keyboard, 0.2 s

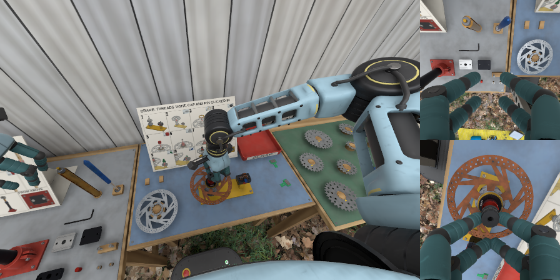R 20 470 256, 0 100 0, -52 0 86, 15, tips 18 -15 131, 19 16 131, -19 6 127, -19 -4 127. L -410 302 157, 0 100 0, 98 0 21, 24, tips 19 20 131, 19 -20 131, -19 -20 131, -19 20 131. Base. Camera 1401, 0 76 66, 100 0 0

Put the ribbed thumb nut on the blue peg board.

R> a6 w5 q23 x15 thumb 0 -1 0 index 0 2 1 middle 0 1 1 ring 0 -2 1
